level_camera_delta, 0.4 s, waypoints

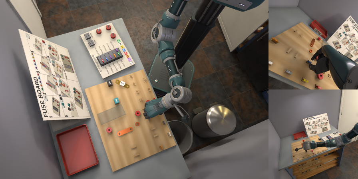R 167 996 189, -6 100 -2, -92 -6 -38, 6, tips 15 32 124, 16 62 125, 6 44 74, -10 40 66, -21 39 59. Base. Camera 1045, 8 95 31, 100 -8 0

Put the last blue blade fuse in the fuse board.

R495517499500501500499t500500500i500500500m500499499r500500500l500500500 B500500500
